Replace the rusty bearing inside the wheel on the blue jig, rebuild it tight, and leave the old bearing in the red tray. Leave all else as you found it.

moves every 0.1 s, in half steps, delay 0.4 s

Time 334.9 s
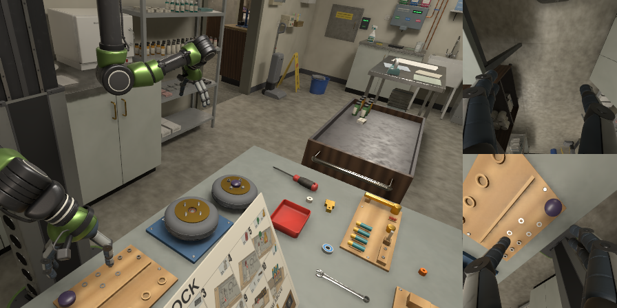C530 R435642361500600500404500471107t500436648i512560649m488560649e350576409 L474612558509599510421501561126t500575645i512426647m488426647e414577493

R498472500500468498500t500512500i500488500m500488500
R504454504498436498500i500489499
R513444513496404496500t500510499i500492499m500491499
R525448524492382494500t500501500i500499500m500499500
R536460534489370489500t500505501i500496501m500496501
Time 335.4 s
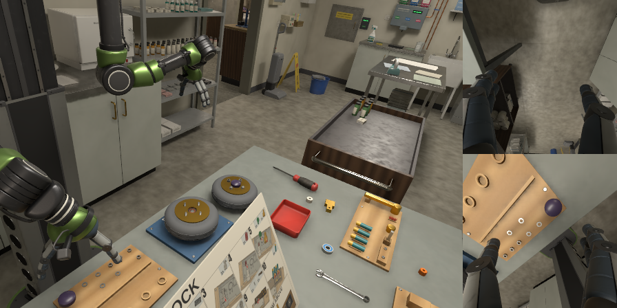C530 R435642361500600500405500469126t500426646i512572647m488572647e351576409 L474612558509599510421501561126t500575645i512426647m488426647e414577493

R543476545485366485500t500500499i500499500m500501500
R547488551479366479500t500505500i500496500m500496500
R549496553474368474500t500505500i500496500m500496500
R549500553468370470500t500501500i500501500m500501500
R549500553462372470500t500504500i500497500m500499500
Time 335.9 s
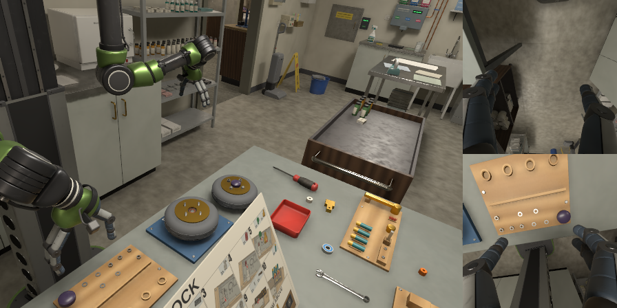C530 R438632364505600497445500416104t500439646i512560647m488560647e357577403 L474612558509599510421501561126t500575645i512426647m488426647e414577493

R547500553456372471500t500498499i500501499m500500499
R549500551453374477500
R549500551451376485500i500502500
R551500551448378495500t500499500
R551500551448380501500
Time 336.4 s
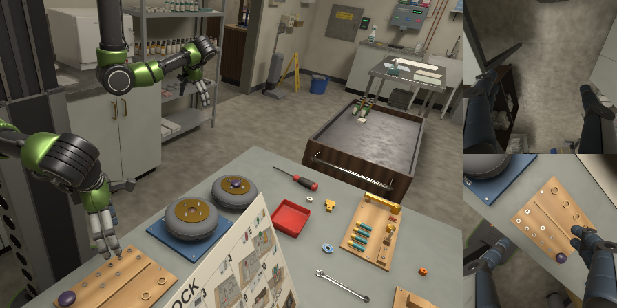C530 R450631375529595491537481409096t500444646i512557647m488558647e361577399 L474612558509599510421501561126t500575645i512426647m488426647e414577493

R553500551447380507500
R553498549449378515500
R553498549452376527500
R555498549457376539500
R555498549463374546500
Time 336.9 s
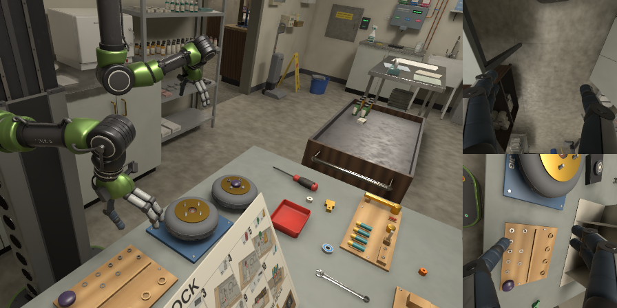C530 R461631386546589494587454485098t500442645i512557647m488557646e365578397 L474612558509599510421501561126t500575645i512426647m488426647e414577494

R555498549467372544500
R553498549473370540500
R553498551480368533500
R551498551484368527500
R551498549489368519500
